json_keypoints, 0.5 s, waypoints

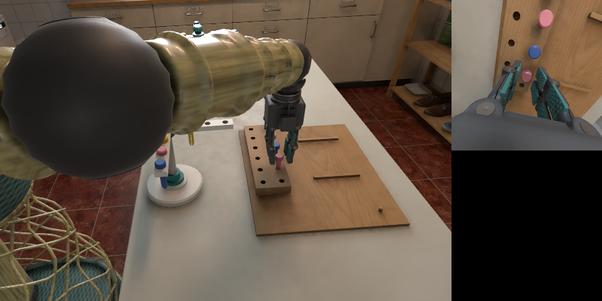R 805 -5 86, 0 0 -100, 100 -4 0, 30. Base. Camera 624 -602 573, 6 78 -62, 99 -10 -2
{"arm": {"points": [804.9, -4.2, 205.9, 779.7, -3.7, 85.9, 829.8, -5.6, 85.8]}, "base": [0.0, 0.0, 0.000]}

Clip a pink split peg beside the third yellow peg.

{"arm": {"points": [804.5, -3.9, 205.3, 794.5, -4.1, 85.3, 814.6, -4.9, 85.3]}}
